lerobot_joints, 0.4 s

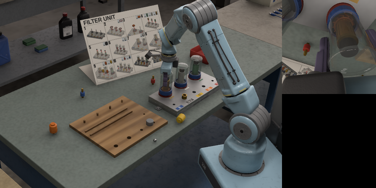R joints 53 33 -29 106 6 54 101, 189 -470 952, -1 1 -100, 48 88 0, 51. Torso joints 511. Base. Camera 802 1040 1918, -26 -80 -55, -96 29 4
{"j1.pos": 53.4, "j2.pos": 33.4, "j3.pos": -29.1, "j4.pos": 106.1, "j5.pos": 6.3, "j6.pos": 54.2, "j7.pos": 101.3, "grip.pos": 71, "t1.pos": 511.1, "forward.pos": 0.0, "left.pos": 0.0, "turn_left.pos": 0.0}

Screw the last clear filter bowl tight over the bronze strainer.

{"j1.pos": 45.4, "j2.pos": 35.2, "j3.pos": -41.9, "j4.pos": 109.8, "j5.pos": 16.1, "j6.pos": 56.5, "j7.pos": 135.2, "grip.pos": 58, "t1.pos": 511.2, "forward.pos": -0.1, "left.pos": 0.0, "turn_left.pos": 0.0}
